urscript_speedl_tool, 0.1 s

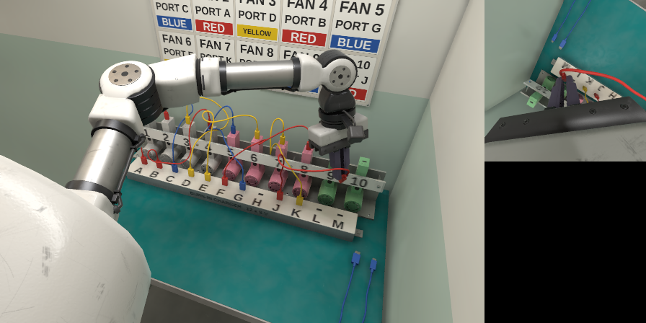R 205 477 519, 18 97 -16, -92 11 -38, 7. Base. Camera 691, -1 65 76, 100 1 0

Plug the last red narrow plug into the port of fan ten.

speedl(in_tool([-0.005, -0.175, -0.053, 0.31, 0.80, -1.53]), a=5)
rq_move(255)
set_base([0.000, 0.000, 0.00])
